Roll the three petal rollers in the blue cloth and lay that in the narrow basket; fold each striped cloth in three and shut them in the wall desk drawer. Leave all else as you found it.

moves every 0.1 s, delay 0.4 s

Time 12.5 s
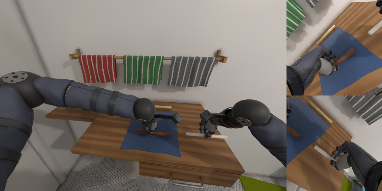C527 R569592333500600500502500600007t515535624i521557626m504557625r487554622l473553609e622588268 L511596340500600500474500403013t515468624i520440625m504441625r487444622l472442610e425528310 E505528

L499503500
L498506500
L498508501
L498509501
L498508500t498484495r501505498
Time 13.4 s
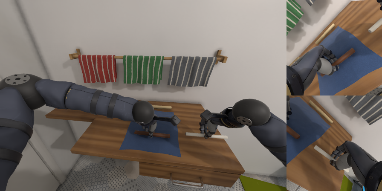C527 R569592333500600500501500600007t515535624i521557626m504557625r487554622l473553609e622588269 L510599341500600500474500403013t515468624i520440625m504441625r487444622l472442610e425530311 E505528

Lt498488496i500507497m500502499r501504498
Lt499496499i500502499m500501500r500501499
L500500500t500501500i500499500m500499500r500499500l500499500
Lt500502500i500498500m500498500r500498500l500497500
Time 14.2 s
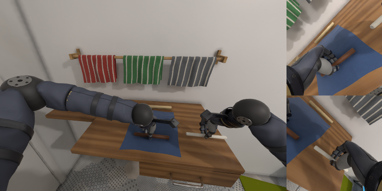C527 R569592333500600500501500600008t515534624i521557625m504557625r488553622l473553609e622588269 L510601341500600500474500403015t515470625i520439625m504440626r487443622l472442610e425531311 E505528

Lr500492500
Li501499500
hold
hold
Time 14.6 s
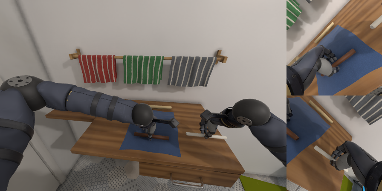C527 R569592333500600500501500600008t515534624i521557625m504557625r488553622l473553609e622588269 L510601341500600500474500403025t515474625i520434625m504434625r487437622l472435610e425531311 E505528

hold
R492499500 L500491500
R484499499 L498483500
R476500498501501500500t501516495r500499499e493494514 L491477499
R470500498e495485516 L483476498
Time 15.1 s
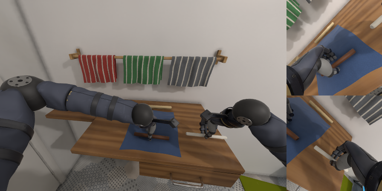C527 R569592333500600500501500600008t515534624i521557625m504557625r488553622l473553609e622588269 L510601341500600500474500403032t515477624i521430625m504429625r487429622l472427610e425531311 E505528

R468499498e492485519 L474483497
R468499498e487488521 L467492497
R468500498e488486520 L464498497
R468500498e488480520 L464498496
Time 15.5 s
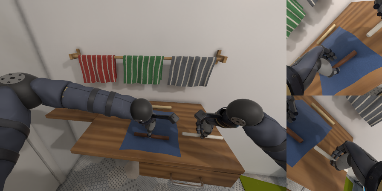C528 R561592333500600500502500600008t515534624i521557625m504557625r488553621l473553609e619585274 L507593340500600500474500403032t515477624i521430625m504429625r487429622l472427610e420527308 E505528

R469500498e486478520 L464497496
R469500498499501501500e482482521 L463497496
R468500498e482483520 L463498496
R468500499e482478519 L464498496
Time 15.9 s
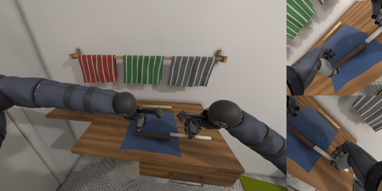C528 R549592332500600500502500600008t515534624i521557625m504557625r488553621l473553609e615580281 L495590339500600500474500403032t515477624i521430625m504429625r487429622l472427610e409527304 E505528

R469500499e480479518 L465497496
R469500498500501500500e478482518 L464497496
R469500498e476482517 L464498496
R468500498e475485516 L464498496
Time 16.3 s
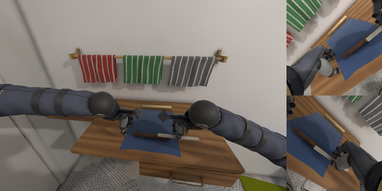C528 R534592331500600500503500600008t515534624i521557625m504557625r488553621l473553609e607569292 L478589337500600500474500403032t515477624i521430625m504429625r487429622l472427610e391531292 E505528

R469502498e473484515 L464498495
R472505498e475488513 L465500494
R479512498t502517495r499500500e483498508 L467500493
R488518498 L471499494
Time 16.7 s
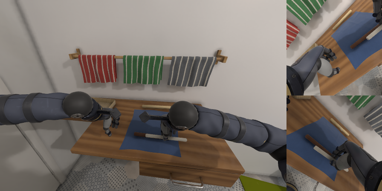C528 R520593331500600500504501600008t515534624i521557625m504557625r488553621l473553609e596563299 L462588336501600500474500403032t515477624i521430625m504429625r487429622l472427610e378537280 E505528

R496519498 L478500496
R499514499 L485500497
R500507500 L492500499
hold
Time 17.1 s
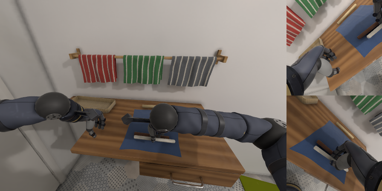C527 R510595330500600500504500600008t515534624i521557625m504557625r488553621l473553609e589559303 L449588333501600500474500403032t515477624i521430625m504429625r487429622l472427610e372542270 E505528

hold
hold
Rt500508497i500494498m500498499
Rt499500500i500499500m500499500
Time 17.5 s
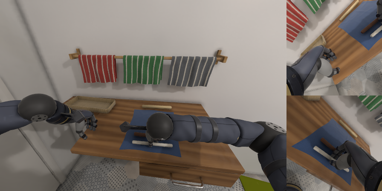C527 R509601330500600500504500600007t515534625i521557625m504557625r487553621l473553609e588563303 L442588332500600500474500403032t515477624i521430625m504429625r487429622l472427610e368547263 E505528

Rt500499500i500502500m500502500r500502500l500502500
Rt500498500i500503500m500503500r500504500l500503500
Rt500497500i500504500m500505500r500505500l500505500
Rt500494500i500506500m500507500r500509500l499510500
Rt500496500i500505500r500509500l499511500
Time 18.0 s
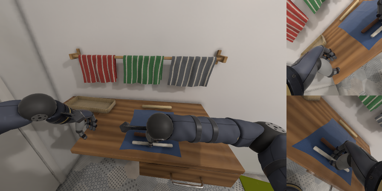C527 R509601330500600500504500600009t515533625i521557625m504557625r487553621l473553609e588563303 L442588332500600500474500403032t515477624i521430625m504429625r487429622l472427610e368547264 E505528

Rl500508500
hold
Rt500501500
Rr501500500
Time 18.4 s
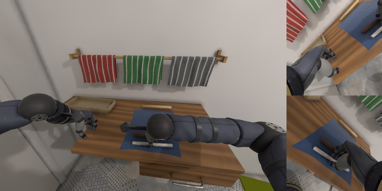C527 R509601330500600500504500600020t515529625i521563625m504564625r487561621l472562609e588563303 L442588332500600500474500403032t515477624i521430625m504429625r487429622l472427610e368547264 E505528

hold
hold
R500492499
R500484500
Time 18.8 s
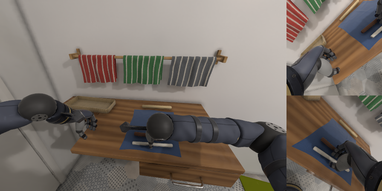C527 R509601330500600500504500600022t515528625i521565625m504565625r487566621l472567609e588563303 L442588332500600500474500403032t515477624i521430625m504429625r487429622l472427610e368547264 E505528

R501479507501501500500
R503479515
R505487523501500499500
R506495530502500500500
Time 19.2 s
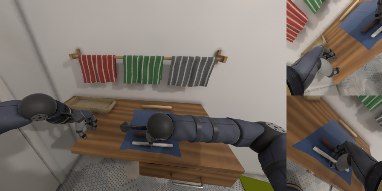C528 R509600330500600500504500600021t515529625i521565625m504565625r488566621l472567609e588562303 L442588332500600500474500403032t515477624i521430625m504429625r487429622l472427610e368547264 E505528

R507499533502501500500
R507499533
R506499532502501500500e500498500
R506499531e500497500
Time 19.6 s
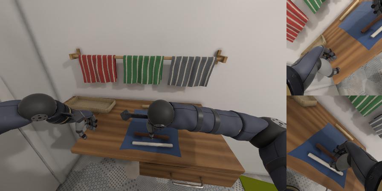C527 R510592337500600501505499600021t515529625i521565625m504565625r488566621l472567609e589559303 L442588332500600500474500403032t515477624i521430625m504429625r487429622l472427610e368547264 E505528

R506499529502500500500e497497501
R506499526502500500500
R505499521
R503499515501501500500
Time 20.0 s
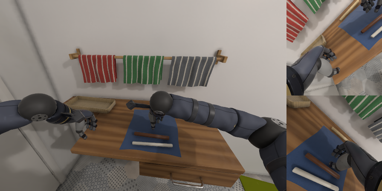C527 R513592350500600503506497600021t515529625i521565625m504565625r488566621l472568609e588558303 L442588332500600500474500403032t515477624i521430625m504429625r487429622l472427610e368547264 E505528

R501500507
hold
hold
R501500506t500496500i500504500m500503500r500504500l500504500
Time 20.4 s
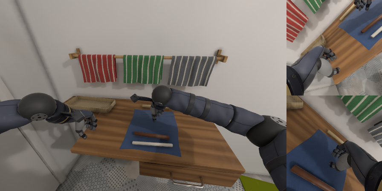C528 R515591362500600505506495600021t515529625i521565625m504565625r488566621l472568609e587557304 L442587332500600500474500403032t515477624i521430625m504429625r487429622l472427610e368547264 E505528

R503501513t500488500i500512500m500512500r500511501l500512500
R504501520501500500500t500487500i500514500m500513500r500512501l500513500
R505501525r500510500l500509500
R506501526i500504500
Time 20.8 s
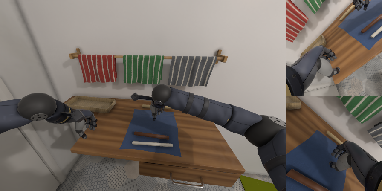C527 R515591363500600505507495600021t515529625i521565625m504565625r488566621l472568609e587557304 L442587332500600500474500403032t515477624i521430625m504429625r487429622l472427610e368547264 E505528

R505501526501501500500
R505501527t500499500
R505501527e491497502
R505501526
